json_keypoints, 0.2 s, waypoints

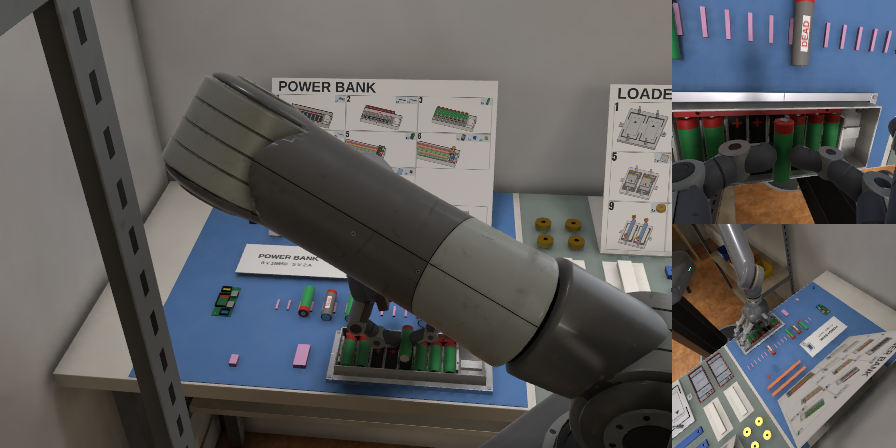R 491 -121 43, -16 -16 -97, -70 -68 22, 11, tips 0 -19 158, 30 109 169, 0 15 160, -30 109 169. Base. Camera -150 449 860, 67 -47 -57, -60 -79 -5
{"arm": {"points": [509.4, -101.8, 159.8, 501.4, -110.4, 39.4, 479.8, -131.3, 46.3], "thumb": [0.0, -19.1, 158.2], "index": [30.3, 108.7, 169.0], "middle": [0.0, 15.0, 160.4], "ring": [-30.3, 108.9, 168.5]}, "base": [0.0, 0.0, 0.000]}

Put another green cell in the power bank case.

{"arm": {"points": [509.8, -101.2, 151.7, 497.4, -113.0, 32.5, 483.4, -126.5, 37.0], "thumb": [0.0, -16.4, 157.0], "index": [30.3, 108.3, 169.3], "middle": [0.0, 11.6, 158.7], "ring": [-30.3, 108.5, 168.8]}, "base": [-0.2, 0.0, 0.000]}
